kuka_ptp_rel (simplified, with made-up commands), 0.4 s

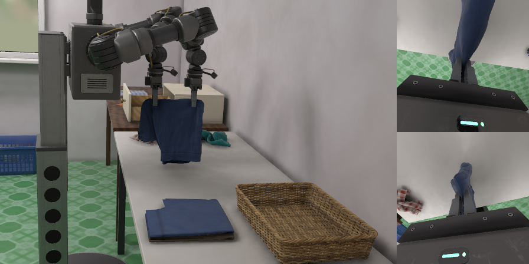R joints 110 -4 -109 93 -69 18 14, 484 18 292, 0 0 -100, -13 -99 0, 7. L joints 110 1 -98 135 -70 8 38, 314 41 293, 1 0 -100, -12 -99 0, 9. Torso joints 801. Base. Camera -114 -1879 666, 31 92 -24, 95 -30 6

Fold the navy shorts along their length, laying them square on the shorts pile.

R: PTP_REL {A1 2.74, A2 2.40, A3 1.31, A4 2.56, A5 -0.97, A6 2.00, A7 6.98}
R: GRIP(4.2)
L: PTP_REL {A1 2.99, A2 2.31, A3 2.64, A4 0.54, A5 -0.12, A6 4.51, A7 -7.62}
L: GRIP(5.4)
